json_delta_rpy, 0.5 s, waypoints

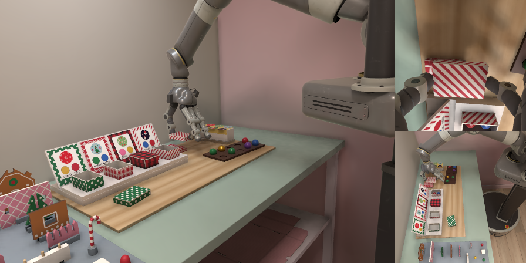R 638 344 85, 1 4 -100, -85 -52 -3, 76, tips 0 -52 176, 30 105 172, 0 48 178, -30 107 170. Base. Camera -497 637 371, 93 -29 -24, -31 -95 -5

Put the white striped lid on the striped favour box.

{"arm": {"position": {"x": -87.6, "y": 67.5, "z": 30.7}, "rotation": {"roll": 2.2, "pitch": 0.1, "yaw": 0.0}, "grip": 0.40, "thumb": {"thumb_x": 0.0, "thumb_y": 6.2, "thumb_z": -0.3}, "index": {"index_x": 0.0, "index_y": 5.1, "index_z": -3.7}, "middle": {"middle_x": 0.0, "middle_y": -8.6, "middle_z": -1.0}, "ring": {"ring_x": 0.0, "ring_y": -7.1, "ring_z": 4.4}}}
